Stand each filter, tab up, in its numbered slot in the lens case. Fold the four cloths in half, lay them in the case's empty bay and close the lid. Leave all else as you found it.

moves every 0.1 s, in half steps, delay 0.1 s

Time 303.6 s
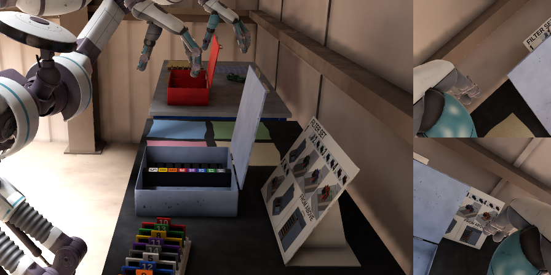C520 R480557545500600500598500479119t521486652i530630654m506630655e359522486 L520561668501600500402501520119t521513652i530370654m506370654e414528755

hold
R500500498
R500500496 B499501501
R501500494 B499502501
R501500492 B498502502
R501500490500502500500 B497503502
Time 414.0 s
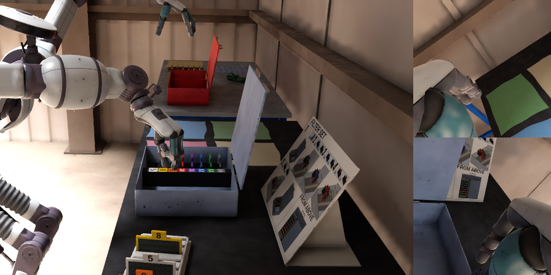C520 R479629551507600498570493429002t522542654i524574655m508554593e354567517 L470562762501600500400501496119t521513652i530370654m506370654e346528821

R495498407498526502500
R495496407500526502500
R495496407500526502500
R495496407498524500500e487522490
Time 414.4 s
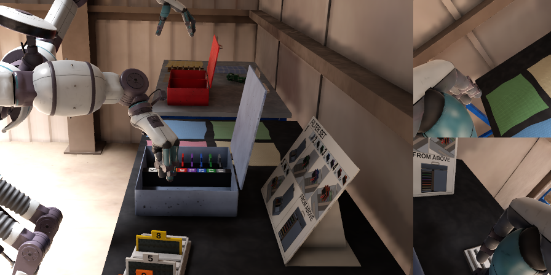C520 R477628532505600497556495417002t522542654i524574655m508554593e351571515 L470561762501600500400501496119t521513652i530370654m506370654e346528821

R495500407498524500500e493518493
R495498407498526502500e497512496
R497496407498526502500
R495496407498526500500
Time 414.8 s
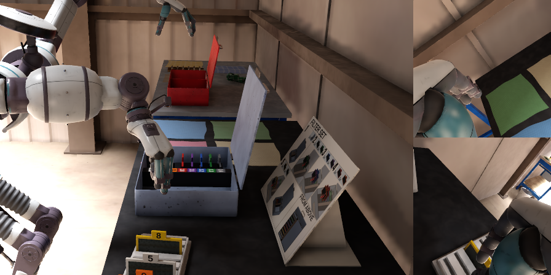C520 R476628513504600496540495408002t522542654i524574655m508554593e349574513 L470561762501600500400501496119t521513652i530370654m506370654e346527821

R495498407498526500500
R495498407500524500500
R495498407500524502500
R495498407498526502500e515492506
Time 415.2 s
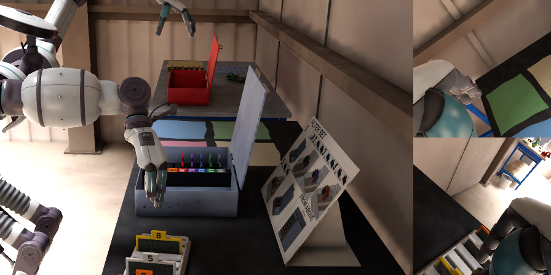C520 R475628496504600497525496403002t522542654i524574655m508554593e350574514 L470561762501600500400501496119t521513652i530370654m506370654e346527821

R495496407498526502500
R495496409498524500500
R495496411498524500500
R496500417498524500500
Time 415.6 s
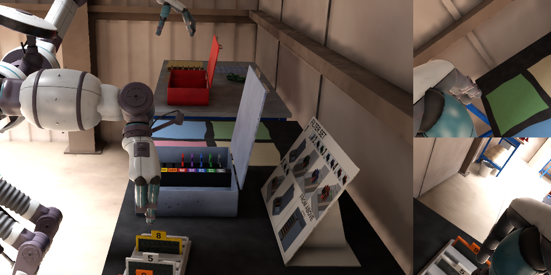C520 R473627474502600496505496400002t522542654i524574655m508554593e355571516 L470561762501600500400501496119t521513652i530370654m506370654e346527821

R499500429498526500500
R499504443498524502500
R497510455498518502500
R499520462498514500500
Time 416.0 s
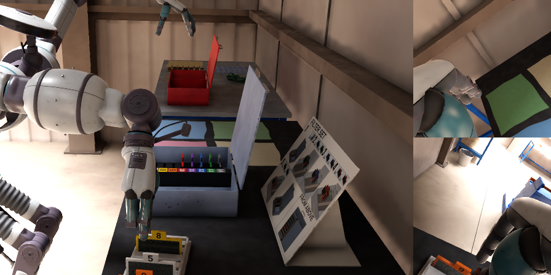C520 R472628462500600496489496401002t522542654i524574655m508554593e362568519 L470562762501600501400501496119t521513652i530370654m506370654e346527821

R498528468498510500500e518512502
R499536476500510500500e520518500
R500544486500510500500e516514502
R501544492500510500500
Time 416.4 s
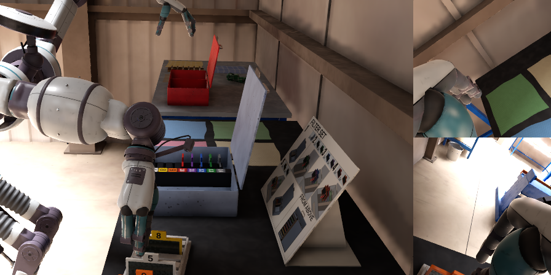C520 R471635456500600496481496402002t522542654i524574655m508554593e366570519 L470561762501600501400501496119t521513652i530370654m506370654e346527821

R500536498500508500500
R500526500500506500500
R498514500
hold
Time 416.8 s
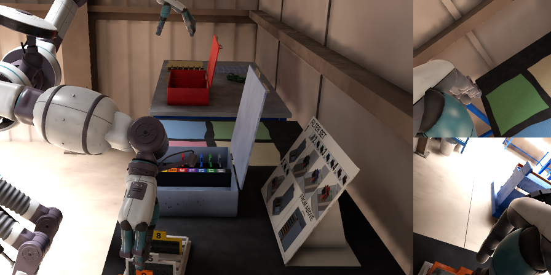C520 R472641456500600496477496403002t522542654i524574655m508554593e368571520 L470562762501600500400501496119t521513652i530370654m506370654e346527821

R500500500
hold
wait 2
R500502500t500499500i499501500
R500506500t500497500i499502500
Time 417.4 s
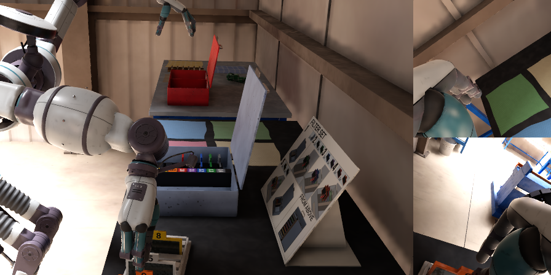C520 R472641456500600496477496403002t522542654i524574655m508554593e368571520 L470561762501600500400501496119t521513652i530370654m506370654e346527821

R500510500
R502510500
R502510500
R502510500
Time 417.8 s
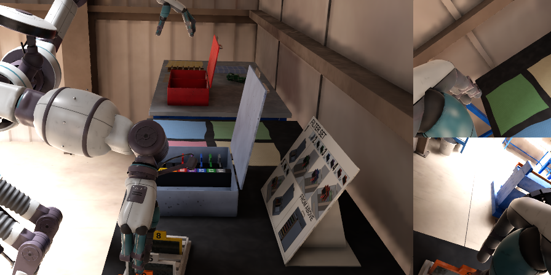C520 R472643456500600496477496403006t521539654i524576655m508554593e369572520 L470561762501600500400501496119t521513652i530370654m506370654e346527821

R502512500
R502512500
R500512500
R500510500498500500500
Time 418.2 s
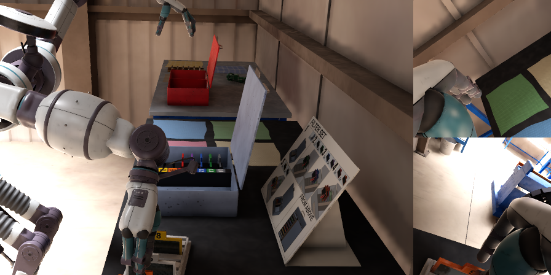C520 R472645456500600496477496403006t521539654i524576655m508554593e369573520 L470561762501600500400501496119t521513652i530370654m506370654e346527821

R502510500
R502510500
R502510500
hold
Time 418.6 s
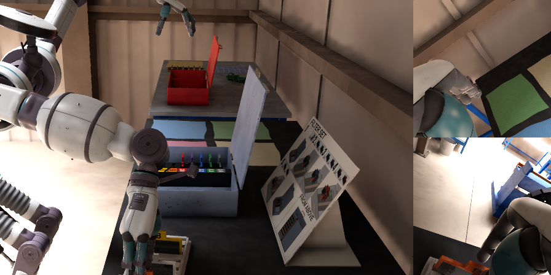C520 R472647456500600495477495403006t521539654i524576655m508554593e370573520 L470561762501600500400501496119t521513652i530370654m506370654e346527821

hold
hold
Rt500505500i501495500
Rt500507500i501493500
Rt500507500i501493500
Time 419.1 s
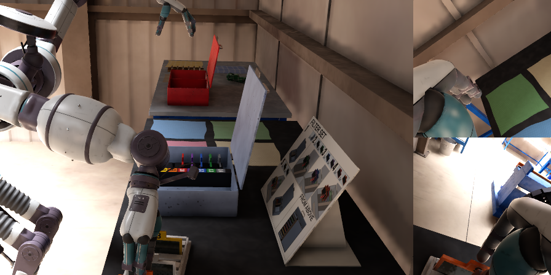C520 R472648456500600495477495403002t521541654i524574656m508554593e370573520 L470561762501600500400501496119t521513652i530370654m506370654e346527821

Rt500506500i501493500
Rt500506499i501494499
Rt500506498i501493498m500500499
Rt501512495i502487495m501500496
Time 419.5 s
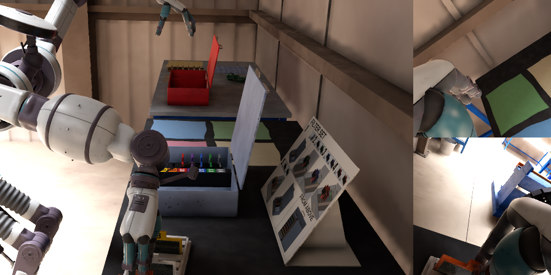C520 R472648456500600495477495403000t521546654i525568656m508554593e370573520 L470561762501600500400501496119t521513652i530370654m506370654e346527821

Rt502518493i503481492
Rm500500496
R500496500t502519494m500500496
R500488500m500500496
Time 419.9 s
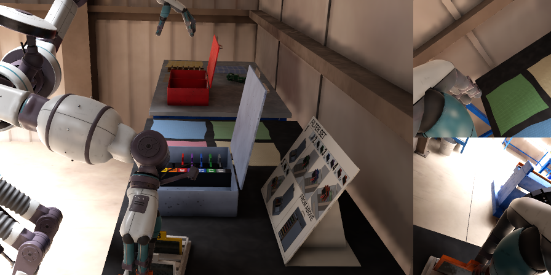C520 R472648456500600495477495403000t521547653i525567655m509554588e370573520 L470561762501600500400501496119t521513652i530370654m506370654e346527821

R500480500m500500496
R500478500
R500478500m500500496
R500478500
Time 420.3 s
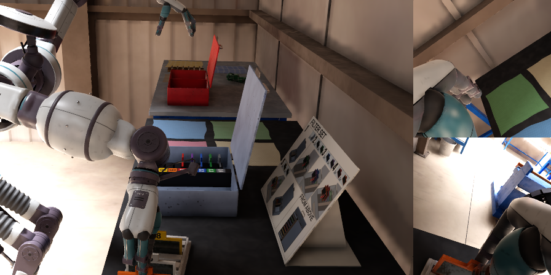C520 R472644456500600495477495403000t521548653i525568655m509554583e369572520 L470561762501600500400501496119t521513652i530370654m506370654e346527821

R500476500m500500497
R500470500m500501498e498496500
R500460500
R500448500
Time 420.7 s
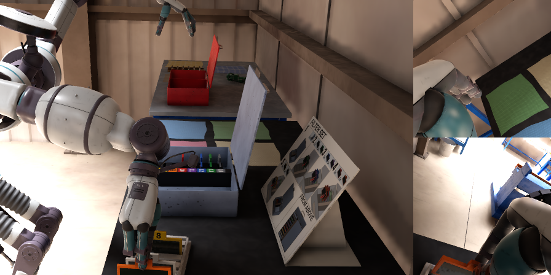C520 R472639456500600495477495403000t521548653i525568655m509555580e369570520 L470561762501600500400501496119t521513652i530370654m506370654e346527821

R500438500
R502432502
R501434510
R499448524500494502500
